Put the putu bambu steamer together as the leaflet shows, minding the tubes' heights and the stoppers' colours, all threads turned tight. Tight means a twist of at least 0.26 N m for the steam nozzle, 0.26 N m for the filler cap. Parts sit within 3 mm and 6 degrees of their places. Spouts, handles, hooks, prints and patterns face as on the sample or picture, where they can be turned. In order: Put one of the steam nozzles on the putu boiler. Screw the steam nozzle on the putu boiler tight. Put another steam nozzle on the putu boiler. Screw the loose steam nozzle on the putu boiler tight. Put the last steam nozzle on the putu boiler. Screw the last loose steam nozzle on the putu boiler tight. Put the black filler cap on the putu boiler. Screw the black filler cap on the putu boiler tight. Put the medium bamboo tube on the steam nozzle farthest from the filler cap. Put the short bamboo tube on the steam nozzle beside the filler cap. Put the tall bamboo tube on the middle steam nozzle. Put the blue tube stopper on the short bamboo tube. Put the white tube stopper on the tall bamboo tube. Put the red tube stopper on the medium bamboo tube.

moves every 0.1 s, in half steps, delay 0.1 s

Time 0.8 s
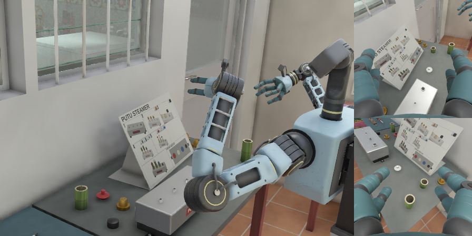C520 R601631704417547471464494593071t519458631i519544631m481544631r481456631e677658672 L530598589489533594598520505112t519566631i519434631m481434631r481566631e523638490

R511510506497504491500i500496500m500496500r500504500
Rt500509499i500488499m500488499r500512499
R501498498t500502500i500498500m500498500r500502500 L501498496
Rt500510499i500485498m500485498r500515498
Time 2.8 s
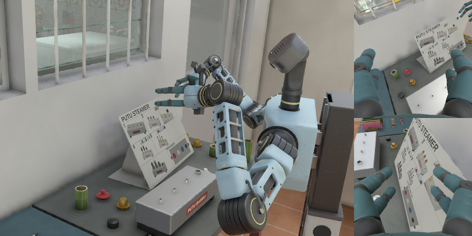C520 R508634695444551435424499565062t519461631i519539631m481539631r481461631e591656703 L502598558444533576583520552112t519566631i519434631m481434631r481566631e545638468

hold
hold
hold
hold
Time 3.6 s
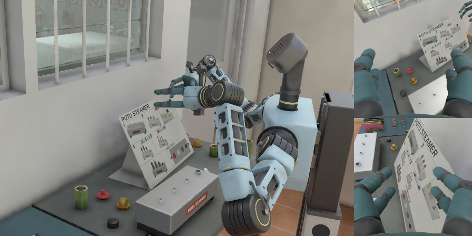C520 R507634694444551435424499565062t519461631i519539631m481539631r481461631e589656703 L502598557444533575582520553112t519566631i519434631m481434631r481566631e546638468

R508502526501504490500e514474515
R515504557502510480500e523450526
R524508599503518465500e530418537
R533510629505526453500e517398537
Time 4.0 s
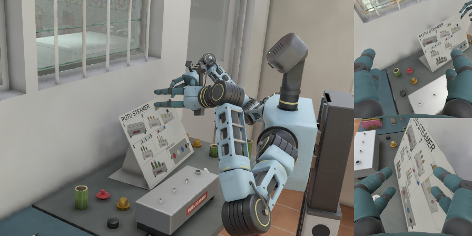C520 R508635699446555436426504567062t519461631i519539631m481539631r481461631e590652705 L502598557444533576582520553112t519566631i519434631m481434631r481566631e546638468

R535512642507530446500e500398525
R536512640509534446500e479410514
R533510624510534451500e464420507
R529508609511532455500e462426500
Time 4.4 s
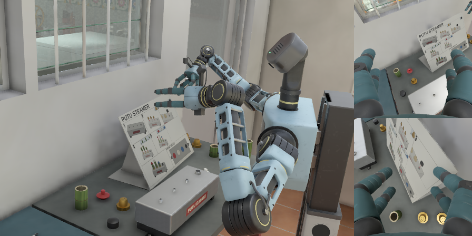C520 R513637722454571446440521578062t519461631i519539631m481539631r481461631e591637710 L502598557443533575582520553112t519566631i519434631m481434631r481566631e545638468

R524508592511530459500e461434496
R523512583512528464500e456442488
R521528583514532463500
R521550585518538458500
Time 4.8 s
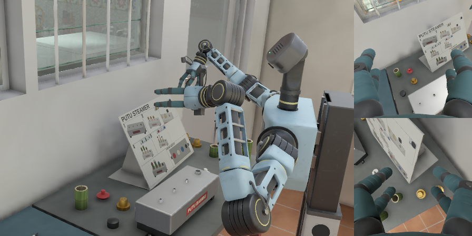C520 R518640739464583457462529588062t519461631i519539631m481539631r481461631e583624709 L502598557443533575582520553112t519566631i519434631m481434631r481566631e545638468

R518586573522546452500
R513616557525552449500
R508640532528554452500
R504652514530554455500
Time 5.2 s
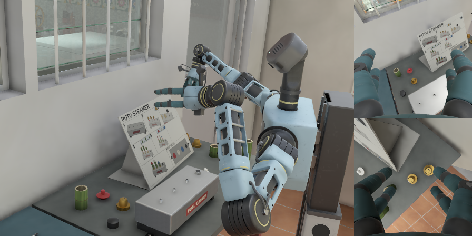C520 R520657750479595475495524597062t519461631i519539631m481539631r481461631e580625708 L502598557444533575582520553112t519566631i519434631m481434631r481566631e545638468

R502658501530554459500
R500656494528552465500
R500636494525542475500
R500606494521532482500
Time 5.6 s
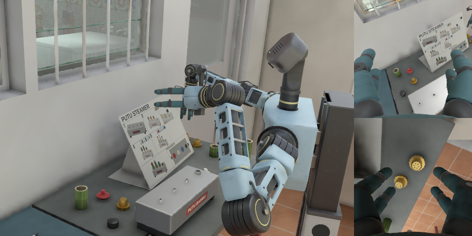C520 R521679751495600492524509597062t519461631i519539631m481539631r481461631e583633708 L502598557444533575582520553112t519566631i519434631m481434631r481566631e545638468

R501564496
hold
hold
hold
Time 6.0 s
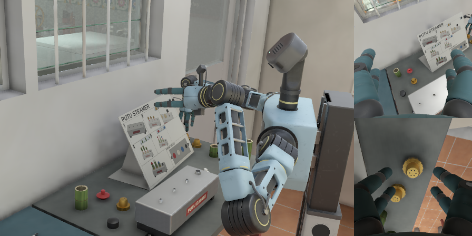C520 R521690751500600500534500594062t519461631i519539631m481539631r481461631e584638708 L502598557443533575582520553112t519566631i519434631m481434631r481566631e545638468

hold
hold
hold
R503496497
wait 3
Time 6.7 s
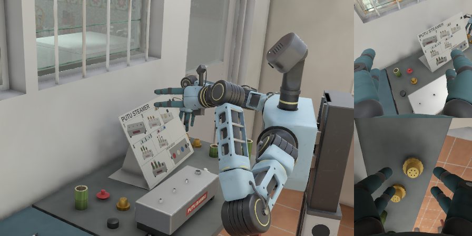C520 R521690750500600500534500594062t519461631i519539631m481539631r481461631e584638708 L502598557443533575582520553112t519566631i519434631m481434631r481566631e545638468

hold
R503518499t500505500i500495500m500495500r500505500
R503540499500502500500
R503562499t500505500i500495500m500495500r500505500
R503572499t500505500i500495500m500495500r500505500
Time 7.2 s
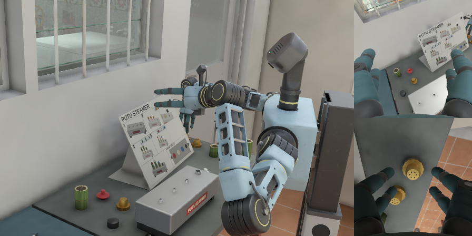C520 R521694751500600500534500594054t519465631i519535631m481535631r481465631e584639708 L502598557443533575582520553112t519566631i519434631m481434631r481566631e545638468

R503564499t500505500i500495500m500495500r500505500
R503550499t500505500i500495500m500495500r500505500
R501532498t500505500i500495500m500495500r500505500
R503522497t500505500i500495500m500495500r500505500
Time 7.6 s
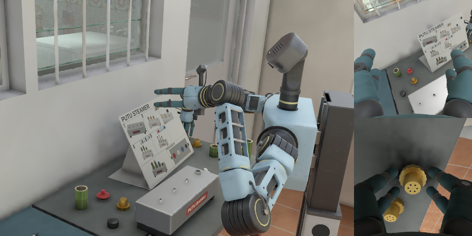C520 R521704751500600500535500594044t519470631i519530631m481530631r481470631e583642707 L502598557443533575582520553112t519566631i519434631m481434631r481566631e545638468

Rt500505500i500495500m500495500r500505500
R503504499t500505500i500495500m500495500r500505500
Rt500505500i500495500m500495500r500505500
Rt500499500i500495500m500495500r500505500
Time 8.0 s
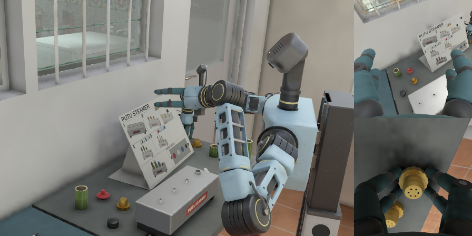C520 R521706751500600500535500594034t519476631i519526631m481526631r481475631e583643706 L502598557443533575582520553112t519566631i519434631m481434631r481566631e545638468

Rt500499500i500494500m500499500r500505500
Rt500506499i500491498m500491498r500508498
R501498498t500519493i500474489m500473489r500526489 L502496501
R501486498t500529486i500459477m500459477r500541476e500488500 L502484501e503482499
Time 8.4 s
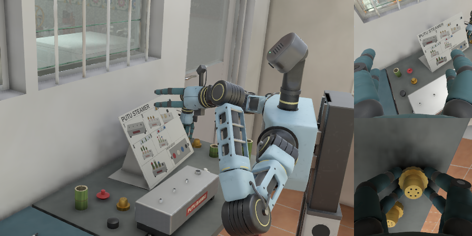C520 R521706751500600500535500594029t519478631i519523631m481524631r481479631e583643706 L502598557444533575582520553112t519566631i519434631m481434631r481566631e545638468

R501468498t500530485i500456473m500456473r500543472e500472500 L503466499e503464497
R503444499t499528486r500542473e502458501 L503446497e506442496
R503436497t499526487i500457473e502450501 L504440495e506436496
R503440497i500458474e500450500 L503446497e503444499
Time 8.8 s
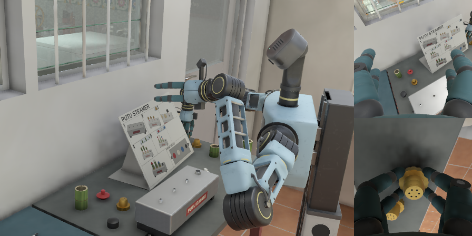C520 R521699751500600500535500594025t520481629i519522631m481522630r481480630e583638707 L502591557443533575582520553112t519566631i519434631m481434631r481566631e546630467

R503448499e498450499 L503450499e500452500
R501450498e496452499 L501454498e499454502
R501448498e498452499 L501452498e500452500
R501450498e498454499 L503454497e501456503
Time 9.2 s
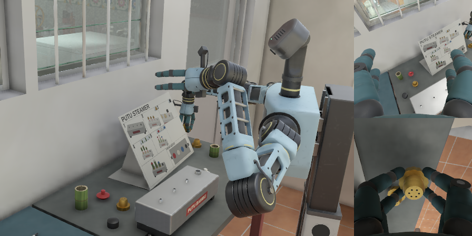C520 R521691750500600500535500594025t520481629i519522631m481522630r481480630e583630707 L502583557444533575582520553112t519566631i519434631m481434631r481566631e546622467

R503452499e498454499 L503454497e500456500
R503456499e497458497 L503458497e499460502
R503468499e495462496 L503468499e496474507
Le496488505
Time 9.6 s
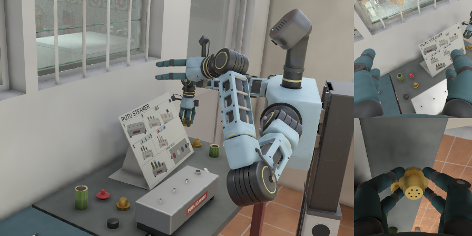C520 R521685751500600500535500594025t520481629i519522631m481522630r481480630e583624707 L502577557443533575582520553112t519566631i519434631m481434631r481566631e546617467

L503494499
hold
hold
hold
R501466496
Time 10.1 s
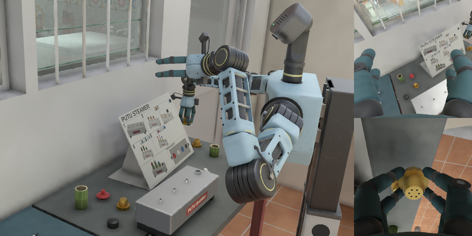C520 R521684751500600500535500594025t520481629i519522631m481522630r481480630e583621706 L502576557444533575582520553112t519566631i519434631m481434631r481566631e546616468

R501434496500494500500
R501390496502478501500
R503360492500462500500
R502350473500448500500
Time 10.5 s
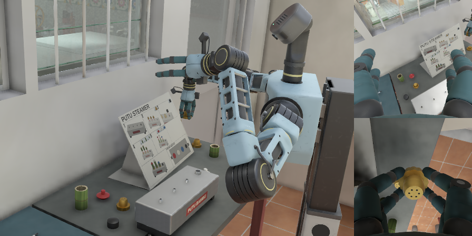C520 R521670750500600500526500596025t520481629i519522631m481522630r481480630e585616708 L502576558443533575582520553112t519566631i519434631m481434631r481566631e546616468

R501358446500442500500
R500392411500438500500
R501432382500438500500t498526488i501457473m501458473r501541473
R501470357498434499500
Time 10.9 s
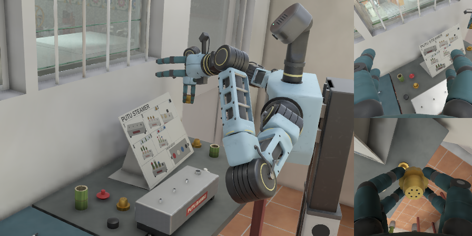C520 R520653742500600501498499600025t520481629i519522631m481522630r481480630e588612710 L502576557443533575582520553112t519566631i519434631m481434631r481566631e546616468

R501494343498430499500
R500506334496426499500i501458474m501457474r501541474
R501512330496424499500
R502512328496422499500
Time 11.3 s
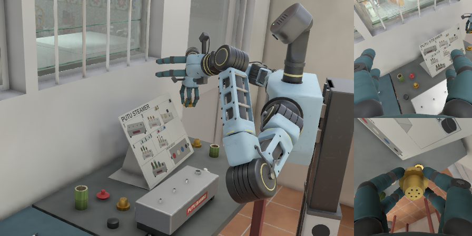C520 R520651714500600501456499590025t519481629i519522631m481522631r481480630e595612711 L502576557443533575582520553112t519566631i519434631m481434631r481566631e546615468

R502514328498420499500i501457473m501457473r501541474
R500512327498418499500
R500514327498418499500i501458473m501457473r501541473
R499512329496418499500i501458473m501457473r501541474
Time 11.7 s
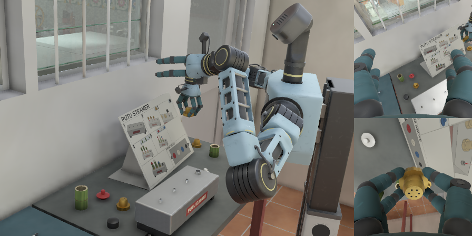C520 R519654690500600501425499566025t519481629i519522631m481522630r481480630e593614710 L502576557443533575582520553112t519566631i519434631m481434631r481566631e546615468

R499512329496418499500
R499512329498418499500e413526465
R500512327498420499500e404508460
R500512327498420499500e396496451
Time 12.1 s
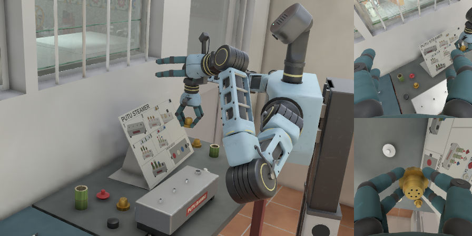C520 R519656663500600501404500527025t519481629i519522630m481522630r481480630e581619706 L502576557443533575582520553112t519566631i519434631m481434631r481566631e546615468

R502512328498422499500e394488444
R501512330498422499500e391492428
R501512332498424499500e393494416
R501512330497428501500i501458473m501457473r501541474e395486404
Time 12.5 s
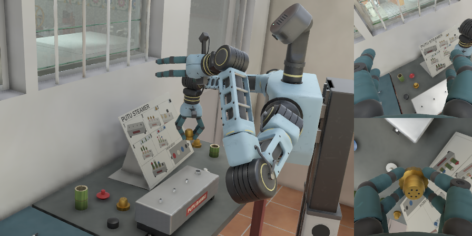C520 R518658636501600501401501484025t519481629i519522630m481522630r481480630e564618698 L502576557443533575582520553112t519566631i519434631m481434631r481566631e546615468

R501512330497430501500i501458473m501457473r501541474e400484393
R501512330497434501500i501458473m501457473r501541474e408488381
R501512336498438499500i501458473m501457473r501541474e420498371
R502508360497448501500i501458473m501457473r501541474
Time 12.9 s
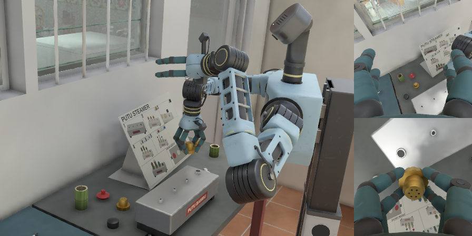C520 R517660609500600501414501448025t519481629i519522630m481522630r481480630e548616681 L502576557443533575582520553112t519566631i519434631m481434631r481566631e546615468

R503506389497460501500i501458473m501457473r501541474
R503504434497476501500i501458473m501457473r501541474 L504498501
R504502468i501458473m501457473r501541474
Ri501458473m501457473r501541474
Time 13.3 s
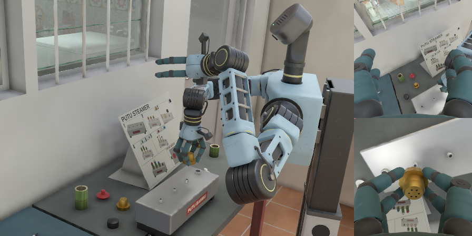C520 R517662592501600501427501432025t519481629i519522630m481522630r481480630e539616665 L502576557443533575582520553112t519566631i519434631m481434631r481566631e546615468

R503498499i501458473m501457473r501541474
Ri501458473m501457473r501541474
Ri501458473m501457473r501541474
Ri501458473m501457473r501541474
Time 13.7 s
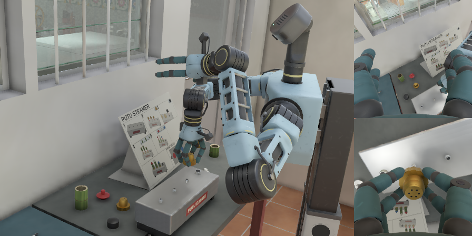C520 R517662592500600500428501431025t519481629i519522630m481522630r481480630e539616664 L502576557444533576582520553112t519566631i519434631m481434631r481566631e546615468

Ri501458473m501457473r501541474
R503498503i501458473m501457473r502541474
Rt499526488i502458473m502457473r502541474
Ri502458473m502457473r502541474
Ri502458473m502457473r502541474
Ri502458473m502457473r502541474
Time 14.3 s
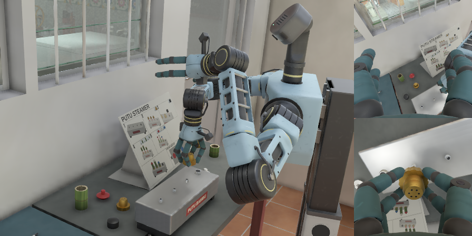C520 R517662592500600500428500431025t519481629i519522630m481522630r481480630e539616664 L502576557444533576582520553112t519566631i519434631m481434631r481566631e546615468

Ri502458473m502457473r502541474
Ri502458473m502457473r502541474
R501510503500492500500i502458473m502457473r502541474
R501530504500476500500i502458473m502457473r502541474
R499552504499464502500i502458473m502457473r502541474
R499568504497458501500i502458473m502457473r502541474
R499570504497466501500i502458473m502457473r502541474
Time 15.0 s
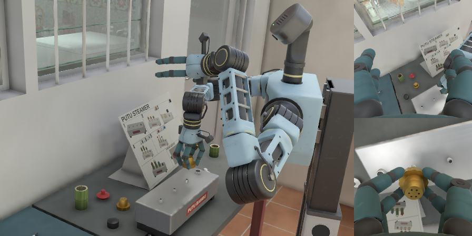C520 R517667592500600500437500422025t519481629i519522630m481522630r481480630e540619665 L502576557444533576582520553112t519566631i519434631m481434631r481566631e546615468

R501560503i502458473m502457473r502541474
R501544503i502458473m502457473r502541474
R504530501i502458473m502457473r502541474
R503522503i502458473m502457473r502541474
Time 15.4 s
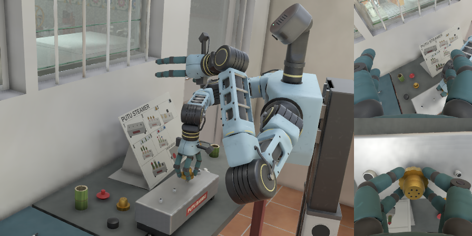C520 R516676592500600499447500415025t519481629i519522630m481522630r481480630e541621665 L502576557443533575582520553112t519566631i519434631m481434631r481566631e546615468

R504518501500500500500i502458473m502457473r502541474
R502512501500510500500i502458473m502457473r502541474
R502506501500528500500i502458473m502458473r502541474
R502504501500560500500i502458473m502458473r502541474
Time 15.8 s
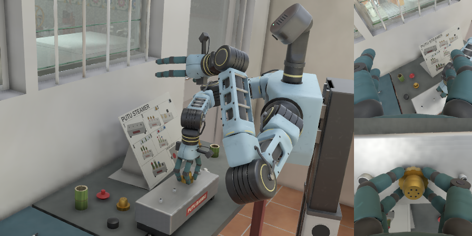C520 R517679592500600500446500416025t519480629i519521630m481522630r481480630e541623665 L502576557443533576582520553112t519566631i519434631m481434631r481566631e546615468

R504504501500598500500i502458473m502458473r502541474
R504504501500626500500i502458473m502458473r502541474e508528494
R504504501501644498500i502458473m502458473r502541474
R504504501501650498500i502458473m502458473r502541474
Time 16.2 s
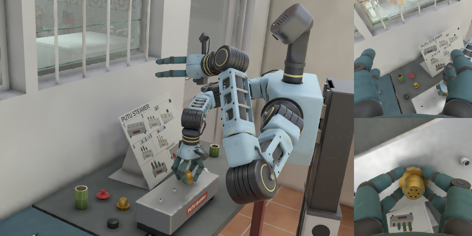C520 R517680592499600500416499446025t519480629i519521630m481522630r481480630e542625665 L502576557444533576582520553112t519566631i519434631m481434631r481566631e546616468

R504504501501652498500i502458473m502458473r502541474
R504504501500650500500i502458473m502458473r502541474e511534491
R504504501500650500500i502458473m502458473r502541474
R504504501500650500500i502458473m502458473r502541474
